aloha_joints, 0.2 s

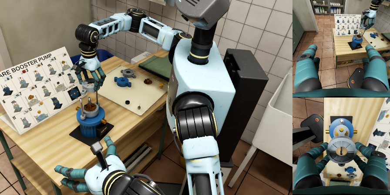R joints 98 44 -89 107 -83 94 -91, 448 -149 1065, 0 0 -100, 90 -44 0, 60, tips 19 -37 131, 19 39 131, -19 39 131, -19 -37 131. L joints -20 40 66 132 -65 92 -116, 339 335 1182, 59 -68 -43, -73 -68 8, 112, tips 19 66 131, 19 -66 131, -19 -66 131, -19 66 131. Torso joints 742. Base. Camera 220 686 1670, -1 -78 -62, -100 -4 8
[-0.353, 0.700, 1.149, 2.311, -1.140, 1.599, -2.025, 1.00, 0.019, 0.066, 0.131, 0.019, -0.066, 0.131, -0.019, -0.066, 0.131, -0.019, 0.066, 0.131, 1.704, 0.774, -1.555, 1.870, -1.449, 1.644, -1.583, 0.53, 0.019, -0.037, 0.131, 0.019, 0.039, 0.131, -0.019, 0.039, 0.131, -0.019, -0.037, 0.131, 0.742, 0.000, 0.000, 0.000]

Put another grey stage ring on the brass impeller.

[-0.353, 0.700, 1.149, 2.310, -1.140, 1.599, -2.026, 1.00, 0.019, 0.066, 0.131, 0.019, -0.066, 0.131, -0.019, -0.066, 0.131, -0.019, 0.066, 0.131, 1.684, 0.721, -1.567, 1.830, -1.470, 1.624, -1.574, 0.40, 0.019, -0.006, 0.122, 0.019, -0.007, 0.114, -0.019, -0.008, 0.113, -0.019, 0.008, 0.114, 0.742, 0.000, 0.000, 0.000]
